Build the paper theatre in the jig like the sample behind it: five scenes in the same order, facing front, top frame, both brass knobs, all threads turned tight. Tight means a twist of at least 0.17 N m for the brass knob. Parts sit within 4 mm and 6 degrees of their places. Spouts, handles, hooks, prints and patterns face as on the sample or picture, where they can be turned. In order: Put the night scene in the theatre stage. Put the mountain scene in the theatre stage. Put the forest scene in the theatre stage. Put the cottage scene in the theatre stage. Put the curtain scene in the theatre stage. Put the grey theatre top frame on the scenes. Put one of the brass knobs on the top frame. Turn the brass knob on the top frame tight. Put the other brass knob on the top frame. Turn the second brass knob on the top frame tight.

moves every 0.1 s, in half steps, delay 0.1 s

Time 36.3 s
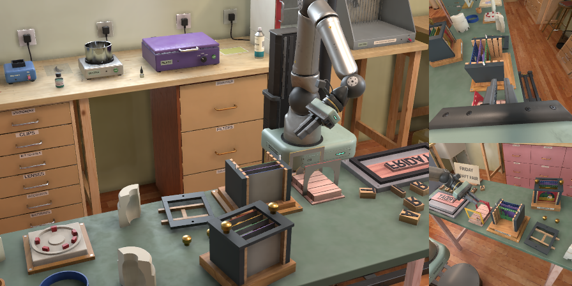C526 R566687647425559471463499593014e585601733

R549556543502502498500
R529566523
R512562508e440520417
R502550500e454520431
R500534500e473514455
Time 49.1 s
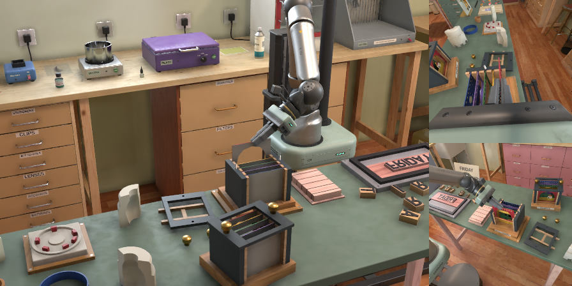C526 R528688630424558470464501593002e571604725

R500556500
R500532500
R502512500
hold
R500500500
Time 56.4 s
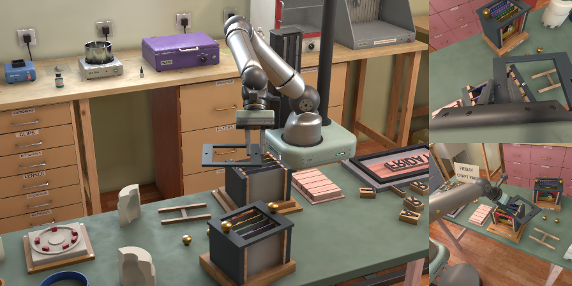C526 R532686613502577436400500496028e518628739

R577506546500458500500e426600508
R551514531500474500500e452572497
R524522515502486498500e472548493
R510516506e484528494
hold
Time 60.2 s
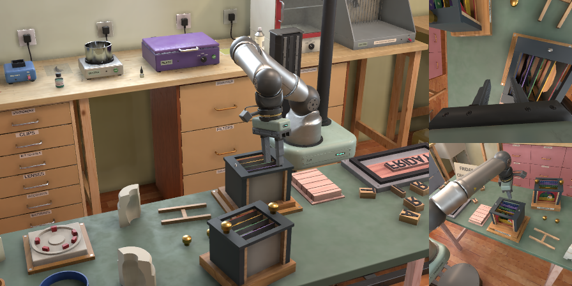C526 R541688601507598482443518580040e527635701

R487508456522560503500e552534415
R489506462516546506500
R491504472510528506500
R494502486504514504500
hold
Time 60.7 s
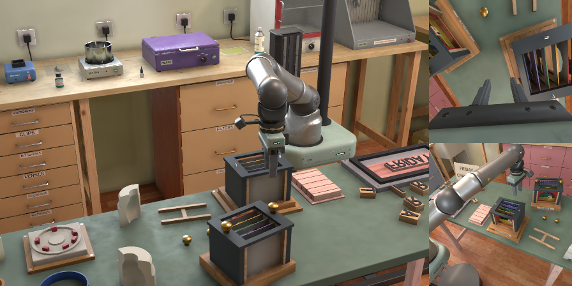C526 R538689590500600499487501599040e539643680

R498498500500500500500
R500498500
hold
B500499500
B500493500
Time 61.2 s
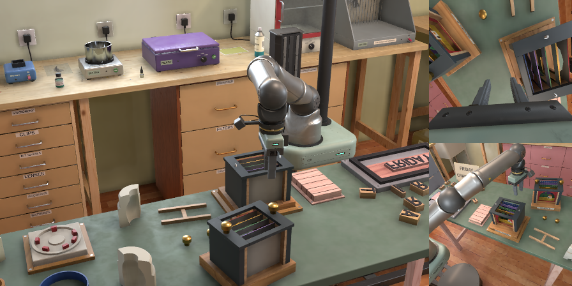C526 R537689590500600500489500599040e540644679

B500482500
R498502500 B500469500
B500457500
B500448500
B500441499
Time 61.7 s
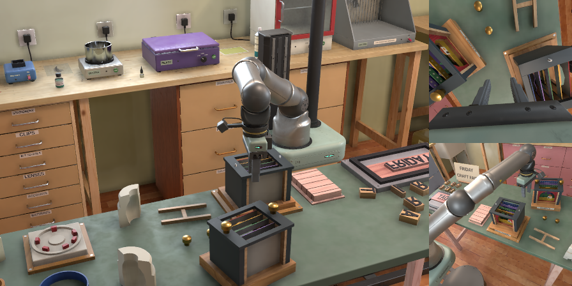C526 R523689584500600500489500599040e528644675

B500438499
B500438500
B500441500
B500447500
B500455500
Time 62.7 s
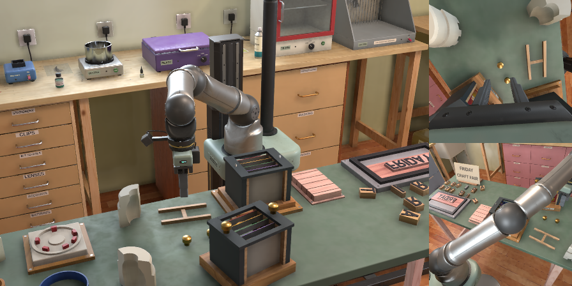C526 R479689567500600500489500599040e481644656

hold
hold
R500514500
R500532500
R500554500
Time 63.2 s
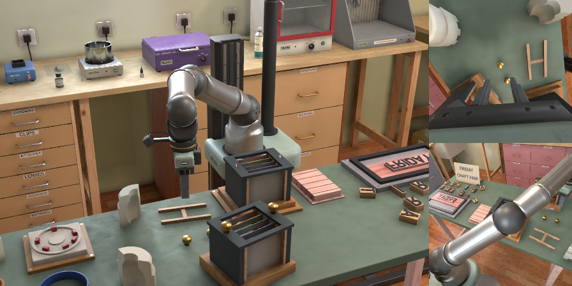C526 R479691567500600500489500599040e481644657

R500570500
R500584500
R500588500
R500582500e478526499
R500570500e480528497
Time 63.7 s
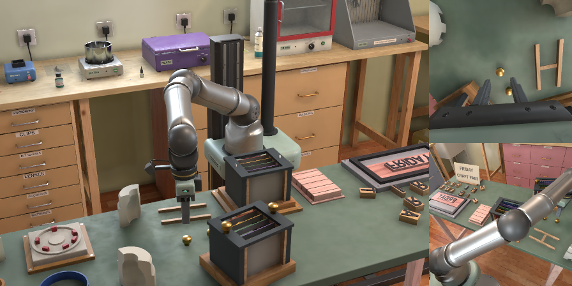C526 R479712567500600500489500599040e476648657

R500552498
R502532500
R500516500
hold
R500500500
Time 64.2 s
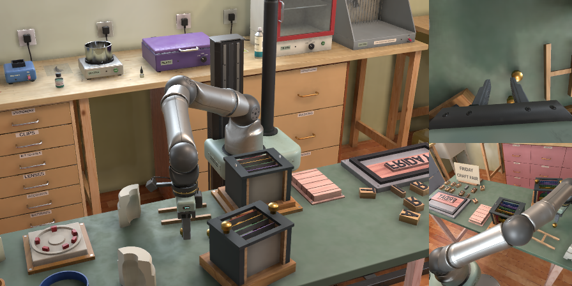C526 R479723567500600500489500599040e473652657

hold
hold
hold
R496498512
R495498528
R489494544
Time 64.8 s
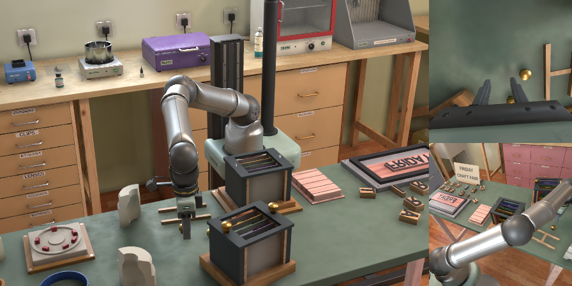C526 R479722568500600500489500599040e473652658

R489494554
R489500552
R493508538
R497520520
R498528508
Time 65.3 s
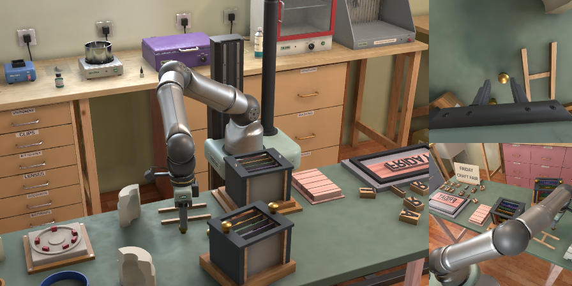C526 R476722580500600500489500599040e468644668

R498530500e488516496
R500524500
R500514500
hold
hold
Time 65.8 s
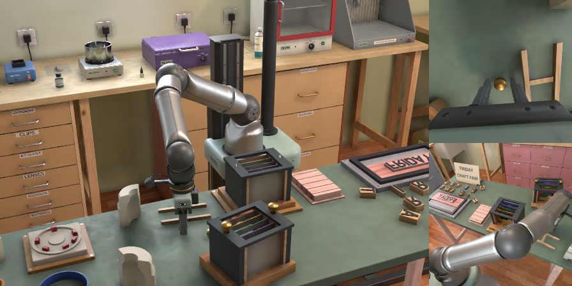C526 R476729581500600500489500599040e466646668

R500500500500498500492
hold
hold
R500500500500502500492
hold
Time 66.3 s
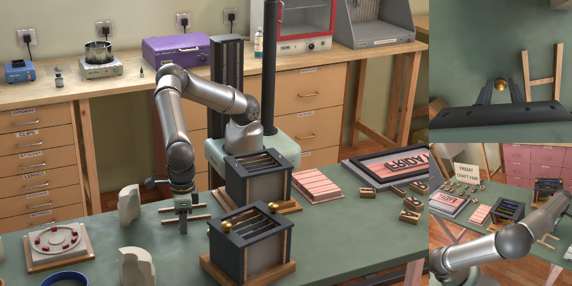C526 R476729581500600500489500599025e466647668

R500500500500500500492
hold
R500500500500500500492
R500498500
R500482500
R500460500
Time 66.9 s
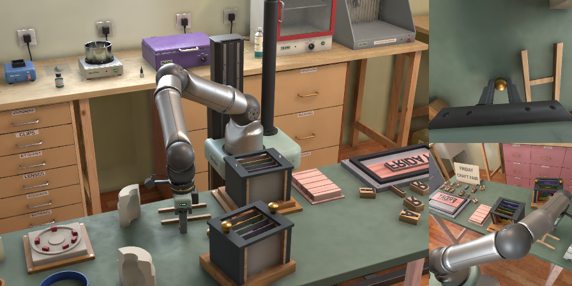C526 R476728581500600500489500599024e466646668

R500432500
R502412502500498500500
R508400506500486500500e514468518
R522404513500474500500e513470520
R545420529500462500500
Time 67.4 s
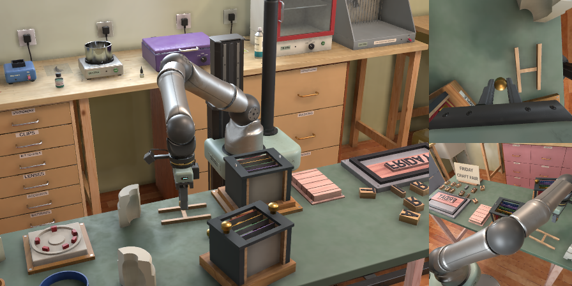C526 R478707582500600500482500598024e469639672

R569440542500452500500
R581456550500444500500
R585466552502440500500
R587468554502436500500e505478530
R587468554500434498500e501484526
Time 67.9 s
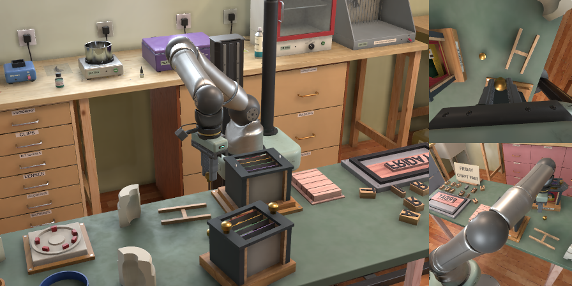C526 R498692595499600500437500577024e473628681

R585468554500432498500e503486522
R587468554502430500500e504490516
R585468554502432500500e504492510
R587468554500434500500e504494504
R587468554500436500500
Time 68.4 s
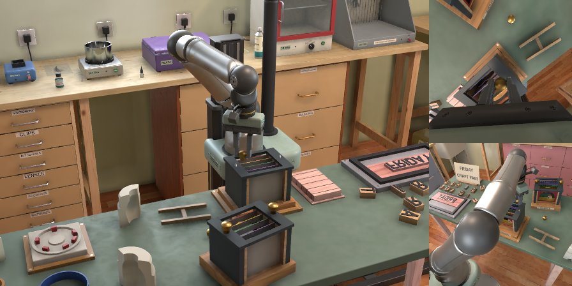C526 R522684609500600500403500522024e474625687

R587470554502440500500
R587472554502446498500
R583484552500452498500
R561520538500462500500
R537556521500476500500
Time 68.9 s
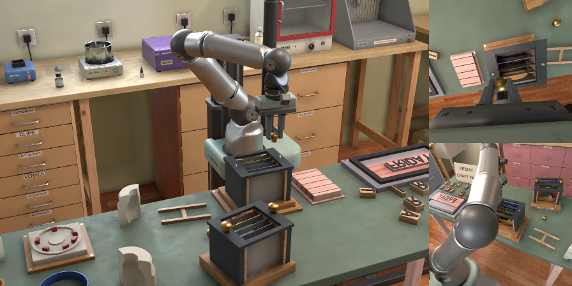C526 R545678624500600499405499470024e477624685

R514560508502490498500
R502544502
R500522500500500500500
hold
hold
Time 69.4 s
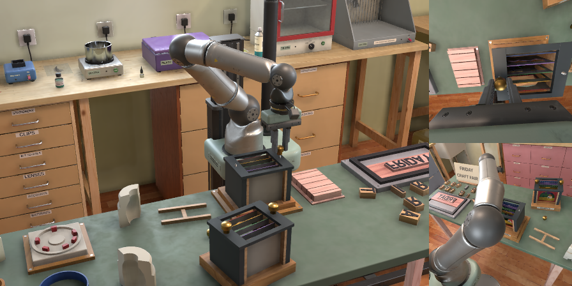C526 R548689625500600500407500463024e476627680

hold
R500504498
R500508498
R500510498
R500508500500508500500
R500504500500546500500
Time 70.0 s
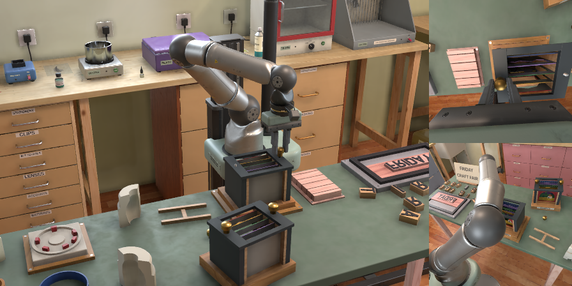C526 R549691625500600500407500463024e477627680

R500504500500586500500
R500504500500606500500
R500504500500610500500
R498504500500612500500
R498506500500610500500
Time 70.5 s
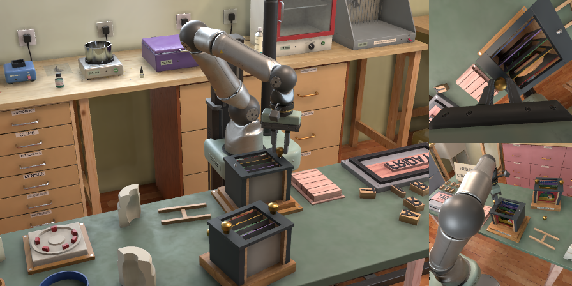C526 R549691625500600500407500537024e486616689

R498506500500610500500
R498506500500610500500
R498506500500612500500
R498506500500612500500
R498506502500610502500
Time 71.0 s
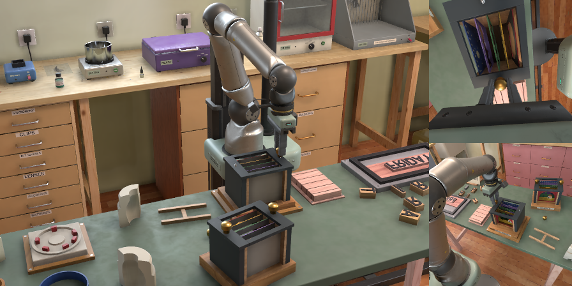C526 R549691625500600500485500599024e505605700

R498506502500610502500
R498506502500612500500
R498506502502610500500
R500506502502610500500
R500506502500612500500
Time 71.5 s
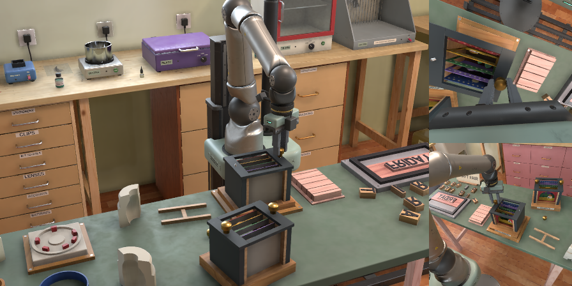C526 R549691625500600500578500563024e519602706

R500506502502610500500e506500500
R500506502502610500500
R500506502500610500500
R500506502500610500500
R500506502500612500500
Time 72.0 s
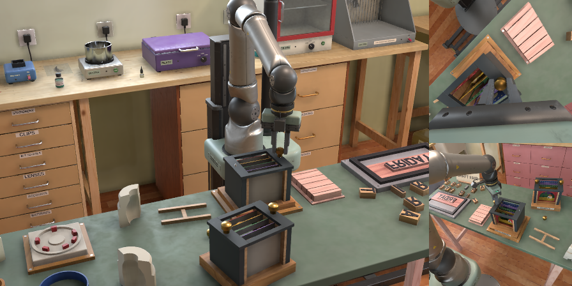C526 R549691625500600499594500465024e523602707

R500506502500612500500
R500506502500610498500
R500506502500610500500
R500506500500610500500
R500506500500604500500e496500498
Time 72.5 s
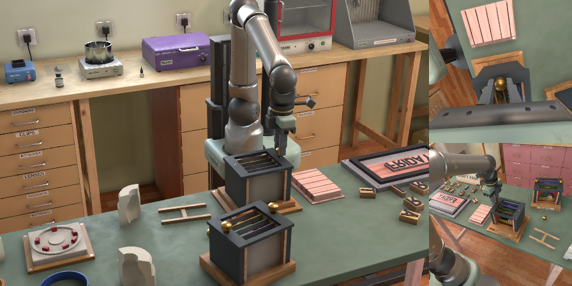C526 R549691625500600500517500401024e525602707

R500506500500566500500
hold
hold
hold
R500504500500458500510
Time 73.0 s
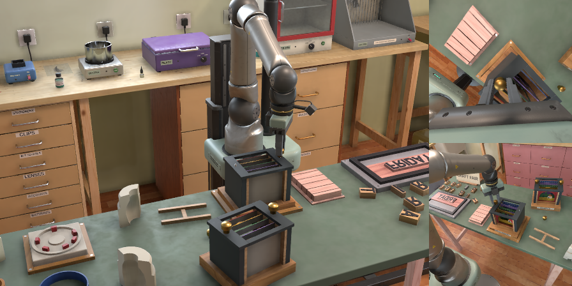C526 R548691625500600500468500405024e524602707

R500502500500414500508
R500502500500398500500
R500500500500398500500
R500500500500398500500
R500500500500398500500e490500498
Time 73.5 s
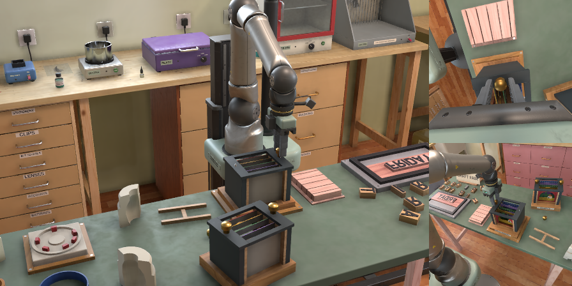C526 R549691625500600500537500407032e524602707

R500500500500400500500
R498500500500400500500
R500500500500398500500
R500500500502398500500
R500500500502398500500e486502494
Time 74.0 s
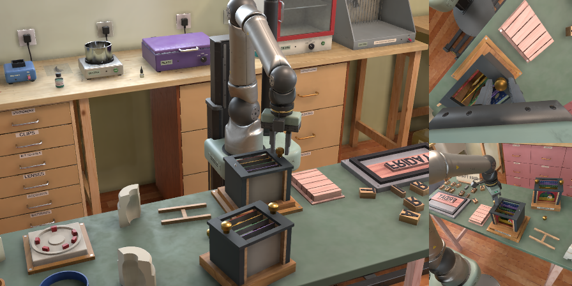C526 R548691625500600499598500478032e523602707

R500500500500398500500
R500500500500398500500e486502498
R500500500500400500500
R498500500500400500500e478502495
R500500502500398500500
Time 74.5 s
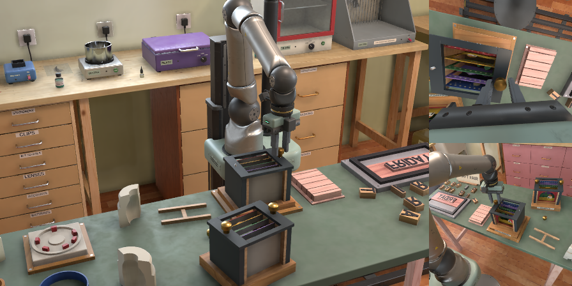C526 R548691625500600500573500568032e519602705

R500500500500398500500e466506489
R502500500500398500500
R500500498500398500500
R500500500500400500500e439518474
R500500500500400500500
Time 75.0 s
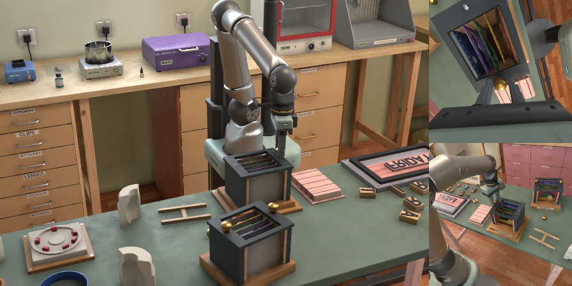C526 R548691625500600500484500599032e509605702

R500500500500398500500
R500500500500400500500
R500500500500400500500
R500500500500398500500
R500502500500406500500
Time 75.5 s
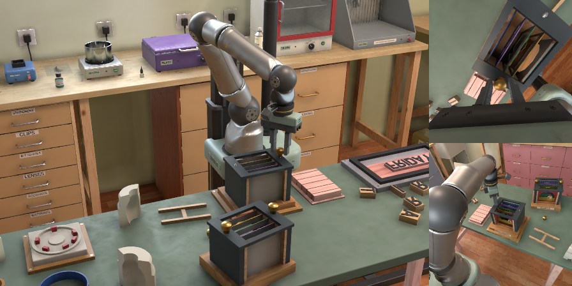C526 R548691625500600500410500543032e490613692

R500502500500442500500
hold
hold
hold
R500500500500500500492
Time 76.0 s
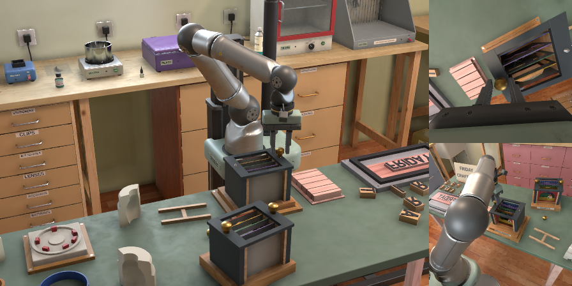C526 R549691625500600500400500499032e483619686

hold
R500500500500500500492
hold
R500500500500508500492
R500500500500546500500
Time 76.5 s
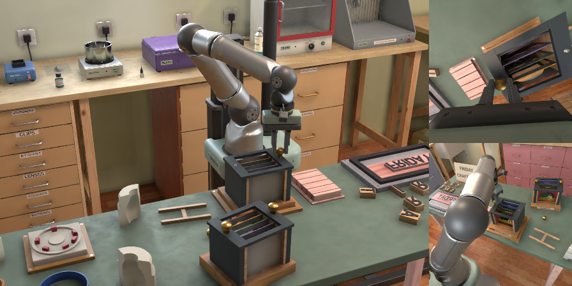C526 R549691625500600500400500499024e483619686

R500500500500588500500
R500500500500606500500
R500500500500610500500
R500500500500608500500
R500500500500608500500
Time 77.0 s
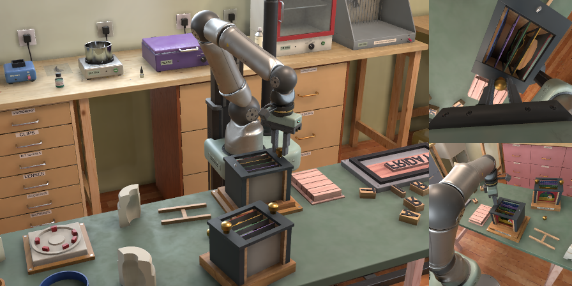C526 R549691625500600500427500569024e496610695

R500500500500610500500
R500500500500608500500
R498500500500608500500
R498500500500608500500
R500500502500608500500
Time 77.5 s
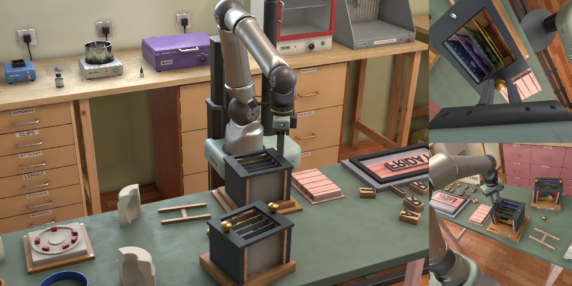C526 R549691625500600500523500597024e514603704

R500500502500608500500
R500500502500608500500
R498500500500610500500
R500500500500608500500
R500500500500608500500e502500500
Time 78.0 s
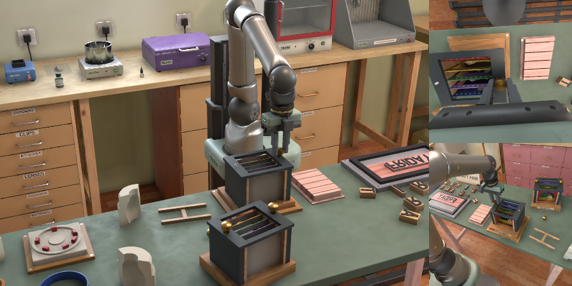C526 R549691625500600500596500529024e522602706

R500500502500608500500
R500500500500608500500
R500500500500608500500
R500500500500610500500
R500500500500610500500
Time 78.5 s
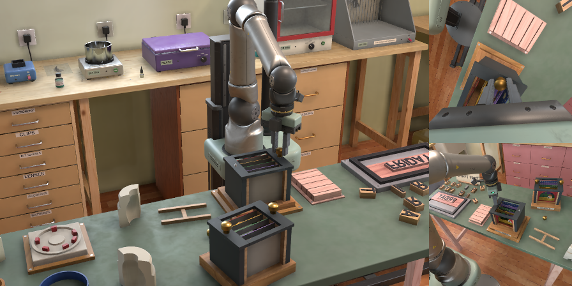C526 R548691625500600500574500433024e523602707

R500500500500608500500
R500502500500608500500
R500502500500610500500
R500502500500610500500
R500500500500602500500
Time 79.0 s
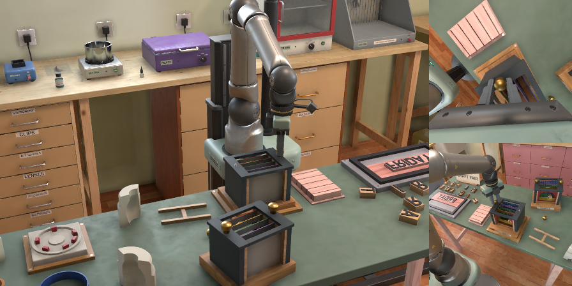C526 R548691625500600500479500402024e525602707

R500500500500562500500
R500500500500522500500
hold
hold
R500500500500452500510e492500498
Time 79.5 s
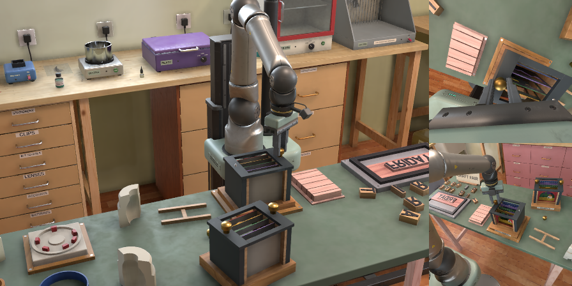C526 R548691625500600500435500424024e525602707

R500500500500406500508
R498502500500392500500
R502500500500392500500
R500500500500392500500
R500500500500390500500
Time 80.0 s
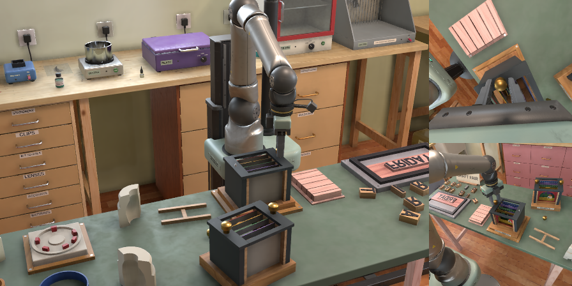C526 R549691625500600500505500400032e524602707

R500500500500390500500
R500500500500392500500e488502494
R500500500502392500500
R498500500500392500500
R500500500500390500500
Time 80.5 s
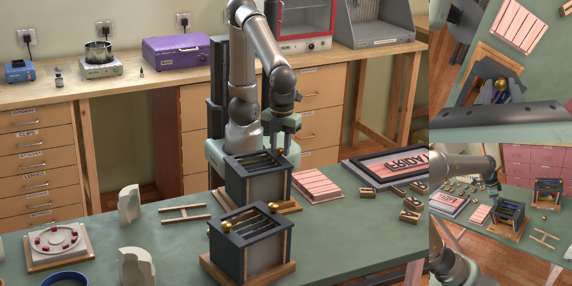C526 R548691625500600500589500454032e522602706

R500500500500390500500
R500500500500390500500
R500500500500392500500e484502494
R500500500500392500500
R498500500500392500500
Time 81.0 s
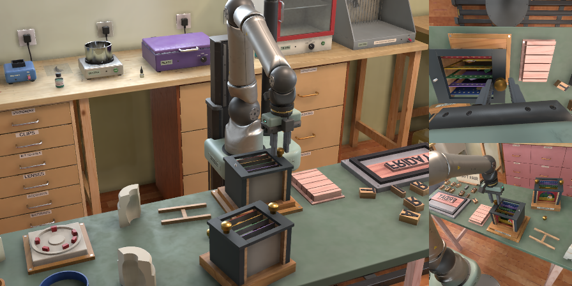C526 R549691625500600500584500554032e520602706

R502500502500390502500e474504491
R502500500500390500500
R498500498500392500500e452510483
R500500500500392500500
R500500500500392500500
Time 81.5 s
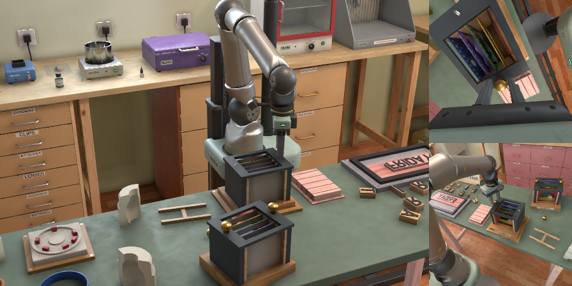C526 R548691625500600500496500600032e511604703

R500500500500392500500
R500500500500392500500
R500500500500392500500
R500500500500392500500
R500500500500400500500
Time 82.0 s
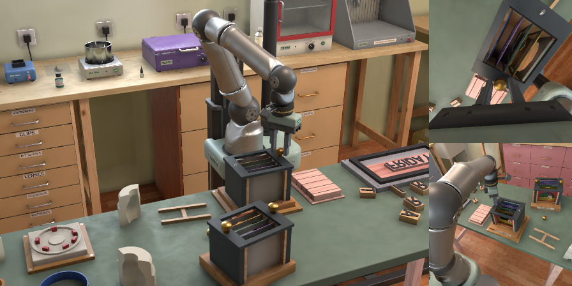C526 R548691625500600500412500547032e493611694

R500500498500438500500
R500500500500478500500
hold
hold
R500500500500502500492
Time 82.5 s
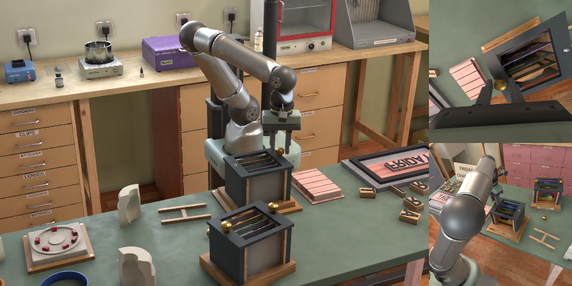C526 R548691625500600500400500500032e484618688

hold
R500500500500500500492
hold
R500500500500508500492
R500500500500546500500
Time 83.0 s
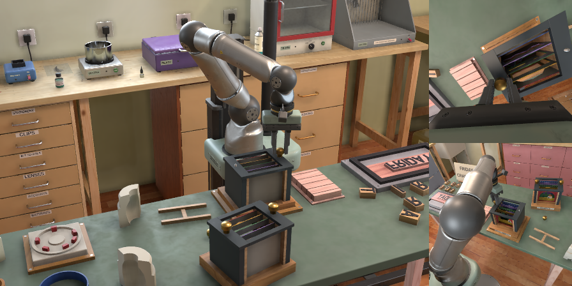C526 R549691625500600500400500501024e484618688

R500500500500588500500
R500500500500606500500
R500502500500608500500
R500502500500608500500
R500502500500608500500
